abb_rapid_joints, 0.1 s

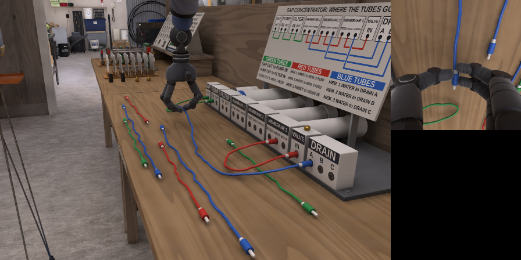R joints 91 41 -114 107 -67 -6 -10, 701 -234 50, 0 0 -100, -96 28 0, 5, tips 0 -16 158, 15 9 160, -15 14 160. Torso joints 833. Base. Camera 63 -1277 391, 53 79 -32, 83 -56 0
MoveAbsJ [90.7,41.3,-113.8,106.6,-67.5,-6.1,-9.5], vmax, fine, tool0;
g_MoveTo 5.3;
Set_thumb [0.0,-16.3,158.0];
Set_index [15.2,8.9,160.5];
Set_middle [-15.2,14.2,159.7];
Set_torso [832.8];
Set_base [0.0,0.0,0.0];

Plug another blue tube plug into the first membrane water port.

MoveAbsJ [92.2,44.2,-113.4,105.9,-68.5,-4.3,1.0], vmax, fine, tool0;
g_MoveTo 0.0;
Set_thumb [0.0,-4.2,151.4];
Set_index [15.2,-1.9,154.1];
Set_middle [-15.2,5.0,155.2];
Set_torso [831.4];
